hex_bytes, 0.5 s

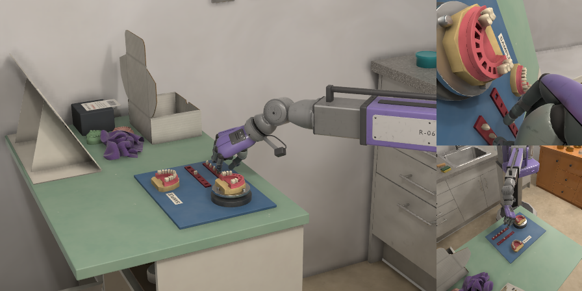R 1 761 1768, -18 82 54, -95 0 -32, 5, tips 15 31 122, 16 64 122, 6 37 87, -9 32 78, -18 32 70. Base. Camera 812, -1 37 93, 100 2 0

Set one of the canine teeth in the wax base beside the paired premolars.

8437F9868800800800F27800800800800800800800800800800800800800800800800800800
